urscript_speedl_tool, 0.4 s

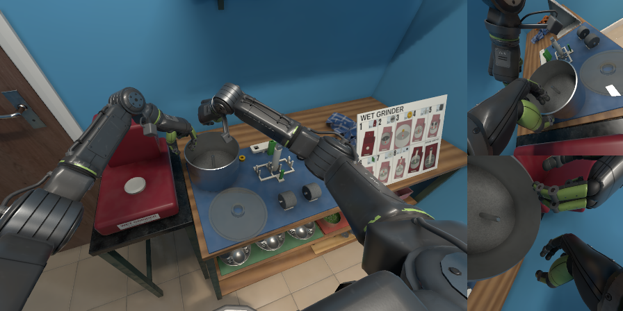R -62 431 615, 26 68 69, -96 22 15, 30, tips 15 24 124, 23 69 125, 6 70 125, -10 40 66, -21 39 60. L -164 447 475, 1 100 0, -84 0 -54, 30, tips 15 -25 124, 23 -70 125, 7 -69 125, -10 -40 66, -21 -39 59. Base. Head -21 45. Camera 627, 0 71 70, 100 0 0

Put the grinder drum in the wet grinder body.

speedl(in_tool([0.096, -0.082, 0.038, -0.07, 0.77, -0.25]), a=5) # right
rq_move(175) # right
set_thumb([0.000, 0.000, 0.000]) # right
set_index([0.000, 0.000, 0.000]) # right
set_middle([0.000, 0.000, 0.000]) # right
set_ring([0.000, 0.000, 0.000]) # right
set_little([0.000, 0.000, 0.000]) # right
speedl(in_tool([0.000, 0.000, 0.000, 0.00, 0.00, 0.00]), a=5) # left
rq_move(176) # left
set_thumb([0.000, 0.000, 0.000]) # left
set_index([0.000, 0.000, 0.000]) # left
set_middle([0.000, 0.000, 0.000]) # left
set_ring([0.000, 0.000, 0.000]) # left
set_little([0.000, 0.000, 0.000]) # left
set_base([0.000, 0.000, 0.000])
set_head([0.00, 0.00])
